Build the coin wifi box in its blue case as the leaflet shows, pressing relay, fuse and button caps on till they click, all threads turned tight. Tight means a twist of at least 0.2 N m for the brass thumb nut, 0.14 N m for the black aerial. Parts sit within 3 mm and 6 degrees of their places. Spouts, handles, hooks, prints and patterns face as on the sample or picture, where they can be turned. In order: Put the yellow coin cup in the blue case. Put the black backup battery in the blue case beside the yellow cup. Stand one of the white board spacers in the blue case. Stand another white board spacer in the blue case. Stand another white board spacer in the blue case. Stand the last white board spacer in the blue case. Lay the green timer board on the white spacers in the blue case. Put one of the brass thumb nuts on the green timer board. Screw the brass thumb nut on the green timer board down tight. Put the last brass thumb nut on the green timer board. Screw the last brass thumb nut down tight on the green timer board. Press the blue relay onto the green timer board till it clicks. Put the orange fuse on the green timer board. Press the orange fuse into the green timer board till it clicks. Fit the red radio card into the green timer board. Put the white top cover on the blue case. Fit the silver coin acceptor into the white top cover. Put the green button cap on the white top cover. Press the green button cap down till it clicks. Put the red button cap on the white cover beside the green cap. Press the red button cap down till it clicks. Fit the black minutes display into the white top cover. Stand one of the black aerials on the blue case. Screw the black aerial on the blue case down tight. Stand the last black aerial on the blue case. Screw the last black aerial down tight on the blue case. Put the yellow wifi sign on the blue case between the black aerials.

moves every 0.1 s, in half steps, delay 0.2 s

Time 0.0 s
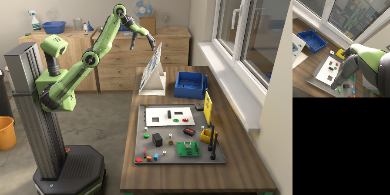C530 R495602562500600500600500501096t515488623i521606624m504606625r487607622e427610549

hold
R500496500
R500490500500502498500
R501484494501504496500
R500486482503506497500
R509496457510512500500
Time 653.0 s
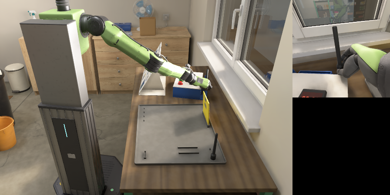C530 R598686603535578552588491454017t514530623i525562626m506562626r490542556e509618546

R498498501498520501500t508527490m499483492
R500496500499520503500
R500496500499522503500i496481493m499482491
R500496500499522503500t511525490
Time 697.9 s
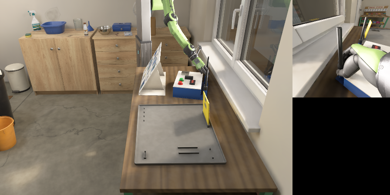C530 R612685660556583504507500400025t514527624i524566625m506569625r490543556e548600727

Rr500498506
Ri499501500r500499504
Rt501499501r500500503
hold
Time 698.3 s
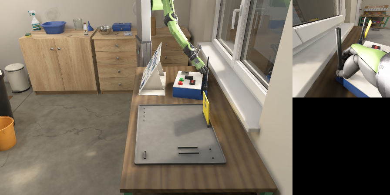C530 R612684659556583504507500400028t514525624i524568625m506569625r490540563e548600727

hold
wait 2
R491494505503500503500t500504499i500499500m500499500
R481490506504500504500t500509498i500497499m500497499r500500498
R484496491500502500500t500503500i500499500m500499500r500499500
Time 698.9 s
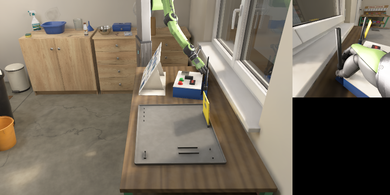C530 R612684660556583504507500400029t515524625i523569625m506569625r490540566e548600727

R494508476496502496500t500498500i500499500r500500501
R508512482495502494500t500496501
R519506494
R524504500496502498500
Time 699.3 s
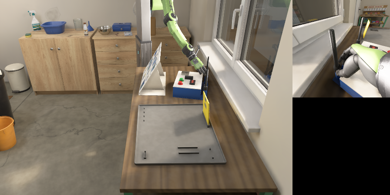C530 R609684657557582503506500400029t515524625i523568625m506567625r490540566e548600727

R526502499t502506499
R524500500t503508499
R520496504499500499500t503509499
R512492519501498501500t502509499
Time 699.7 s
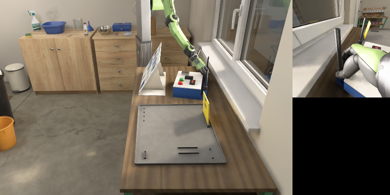C530 R614685657558582501506497400032t514521625i523568625m506568625r490540566e551603729

R501488531505496503500
R490492528507498505500t499500500
R484496512t499497500
R480500502503500503500m500495499
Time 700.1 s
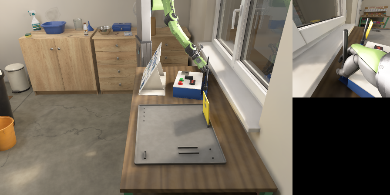C530 R615683661556582504507500400023t516530624i523568625m506569626r490540566e549599727

R477500499503500503500m500493498
R476498497m499491497
R478500493m499490497
R484506479497500497500i500497499m499491497
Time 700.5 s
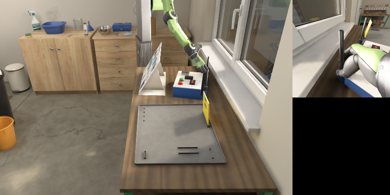C530 R612683661555583505507502400029t515527624i524569626m507573627r490540566e546596725

R493514471493502495500i500496499m500494498
R507512481493502495500i500498500m500501500
R519506494t500501500m500504501
R524502500497502497500t501504500i500501501m500504502
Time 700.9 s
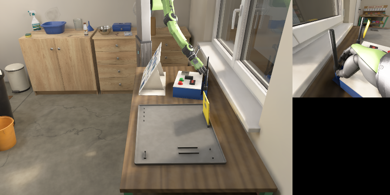C530 R609685657556582503507499400026t514524624i524567625m506563623r490540566e548600727

R527504500497502497500t502506500i500501500
R524502500t503508500m500501501
R520498504t503509499
R510490518503500503500t503509499
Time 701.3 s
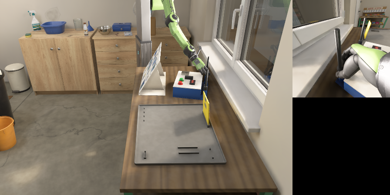C530 R614685657558581502506498400031t513521625i524567625m506567625r490540566e551603729

R501488531505498503500
R491490526505496503500t500499500
R484496512504498504500t499497500
R480498502503500503500t499496500m500496498
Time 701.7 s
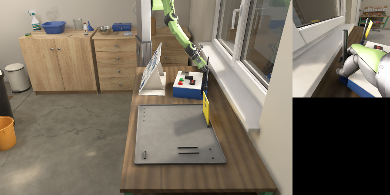C530 R615683661557582504507500400023t517530624i524567625m506570626r490540566e548599727

R476498500503502503500t499498500m500493497
R476498497m499492497
R479500492m499490497
R484506479497500497500i499497500m499491497
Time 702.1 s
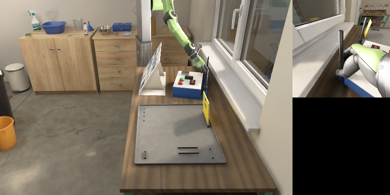C530 R612683661555584505507502400029t516527624i524569626m507573627r490540566e546596724

R495514473493500495500i499497500m500496499
R507514481493502495500m500502501
R517506493
R523500498497502497500m500503501
